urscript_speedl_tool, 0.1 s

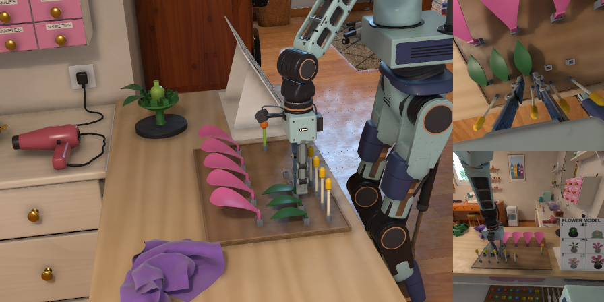R 124 696 1289, 0 100 0, -11 0 99, 24. Base. Camera 1527, -3 42 90, 100 7 0

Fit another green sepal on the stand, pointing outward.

speedl(in_tool([0.001, 0.000, 0.010, 0.00, 0.00, 0.00]), a=5)
rq_move(211)
set_base([0.000, 0.000, 0.00])
